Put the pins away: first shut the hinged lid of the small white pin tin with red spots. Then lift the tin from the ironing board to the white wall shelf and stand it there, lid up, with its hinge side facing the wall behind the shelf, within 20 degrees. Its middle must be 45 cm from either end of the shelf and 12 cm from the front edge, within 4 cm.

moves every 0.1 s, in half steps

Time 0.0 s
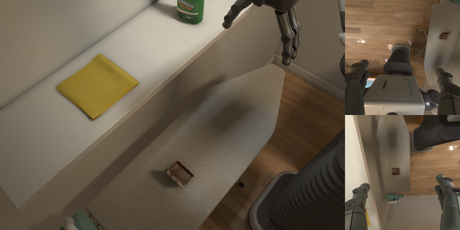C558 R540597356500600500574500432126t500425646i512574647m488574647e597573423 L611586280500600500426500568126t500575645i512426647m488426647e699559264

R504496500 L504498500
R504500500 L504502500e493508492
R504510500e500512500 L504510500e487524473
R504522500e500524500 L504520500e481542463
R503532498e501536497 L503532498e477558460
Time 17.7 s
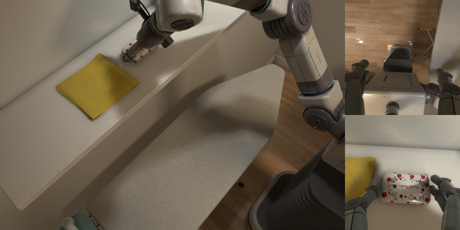C558 R474628384453579539560496580092t500452649i512563646m488559647e575623403 L611633280500600500426500568126t500575645i512426647m488426647e684619240

hold
Rt500508500m500490501 L503498501
Rt500503500m500496501
Rt500499500m500500501
Rt500498500i500502500m500501500
Rt500498500i500503500m500501500
Rt500497500i500504500m500502500
Rt500496500i500504500m500504500
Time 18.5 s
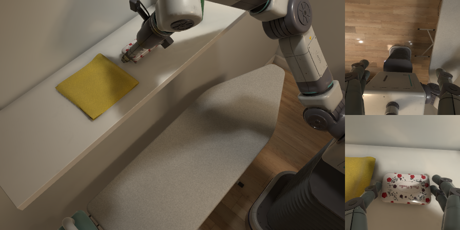C558 R473628384453579539560496580099t500449649i512566646m488563647e575623403 L611633280500600500426500568126t500575645i512426647m488426647e684619240

Rt500494500i500501500m500503500
Rt500490499i500498500m500501500
Rt500490498
R506494499t500491497
R513482495
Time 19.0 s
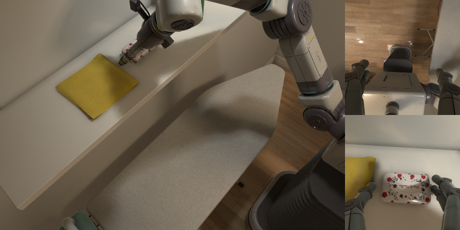C558 R474628384453579539559496580111t500437647i512565646m488565647e575623403 L611633280500600500426500568126t500575645i512426647m488426647e684619240

R525468488t500496498m500500499
R536456479
R546450471
R553448460
R554450450e506484474
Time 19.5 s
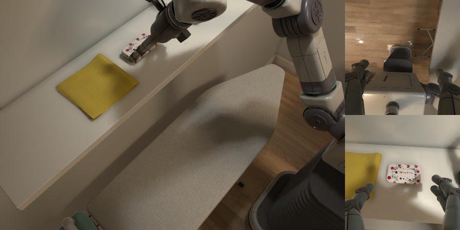C558 R484616376452579539559496580114t500434645i512565646m488565646e579618399 L611633280500600500426500568126t500575645i512426647m488426647e684619240

R554450446e498488473
R553454449e503486468
R545462458500502500500e502490471
R532472472e495496480
R520482486e495500487
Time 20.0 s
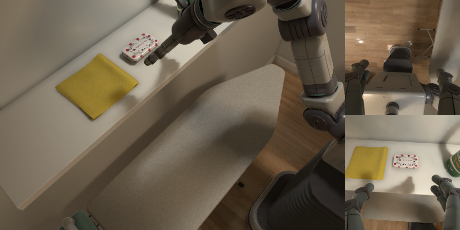C558 R495607365453579540560496580114t500434645i512565646m488565646e580615393 L611633279500600500426500568126t500575645i512426647m488426647e684619240

hold
hold
hold
hold
hold
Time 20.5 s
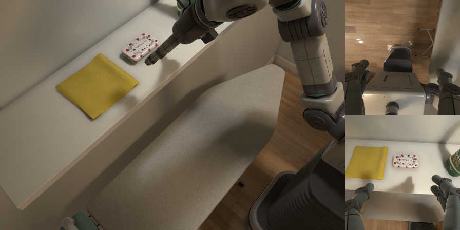C558 R495607365453579540560496580114t500434645i512565646m488565646e580616392 L611633280500600500426500568126t500575645i512426647m488426647e684619240

hold
hold
hold
hold
hold
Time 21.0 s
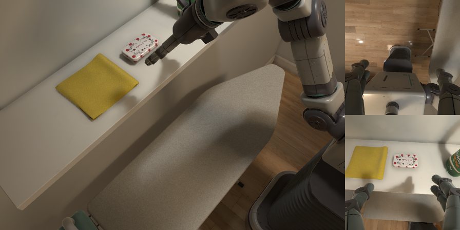C558 R495607365453579540560496580114t500434645i512565646m488565646e580616392 L611633280500600500426500568126t500575645i512426647m488426647e684619240

R504496500
hold
hold
hold
hold
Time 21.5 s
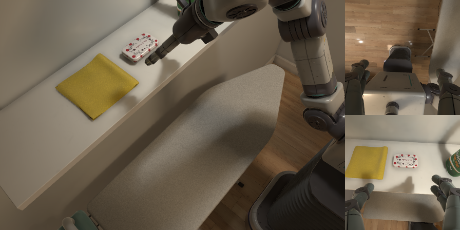C558 R495607365453579540560496580114t500434645i512565646m488565646e580616392 L611633280500600500426500568126t500575645i512426647m488426647e684619240

done
